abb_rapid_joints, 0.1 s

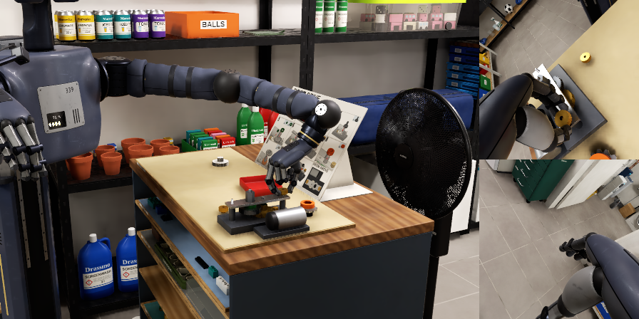R joints 2 113 14 121 95 -62 40, 454 -354 306, 0 0 -100, 100 0 0, 96, tips 15 -12 123, 21 106 124, 4 106 125, -13 107 122, -28 104 102. L joints 86 33 -95 39 124 -103 -122, 587 306 96, 0 1 -100, 64 77 1, 18, tips 15 -30 124, 24 -63 125, 6 -63 125, -10 -40 62, -21 -40 56. Torso joints 671. Base. Camera 1283 -883 590, -55 78 -29, 82 58 0
T_ROB_R: MoveAbsJ [2.5,112.6,14.1,121.5,95.2,-61.5,39.7], vmax, fine, tool0;
T_ROB_R: g_MoveTo 96.0;
T_ROB_R: Set_thumb [14.9,-12.0,123.1];
T_ROB_R: Set_index [21.1,105.6,124.2];
T_ROB_R: Set_middle [3.9,106.3,125.3];
T_ROB_R: Set_ring [-12.5,106.7,121.6];
T_ROB_R: Set_little [-28.2,104.4,102.2];
T_ROB_L: MoveAbsJ [85.9,32.9,-95.1,39.1,123.8,-103.5,-121.8], vmax, fine, tool0;
T_ROB_L: g_MoveTo 18.2;
T_ROB_L: Set_thumb [14.7,-29.6,123.9];
T_ROB_L: Set_index [23.9,-62.9,125.2];
T_ROB_L: Set_middle [6.5,-62.7,125.0];
T_ROB_L: Set_ring [-9.7,-40.1,62.4];
T_ROB_L: Set_little [-20.8,-39.5,56.1];
Set_torso [671.1];
Set_base [0.0,0.0,0.0];

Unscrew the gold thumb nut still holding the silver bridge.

T_ROB_R: MoveAbsJ [2.4,112.6,14.0,121.6,95.1,-61.5,39.8], vmax, fine, tool0;
T_ROB_L: MoveAbsJ [85.5,43.5,-93.6,54.1,127.5,-87.1,-98.6], vmax, fine, tool0;
T_ROB_L: g_MoveTo 3.1;
T_ROB_L: Set_thumb [16.0,-41.7,120.4];
T_ROB_L: Set_index [22.5,-55.3,123.2];
T_ROB_L: Set_middle [6.2,-55.8,122.1];
T_ROB_L: Set_ring [-9.7,-40.1,59.4];
T_ROB_L: Set_little [-20.8,-39.5,54.1];
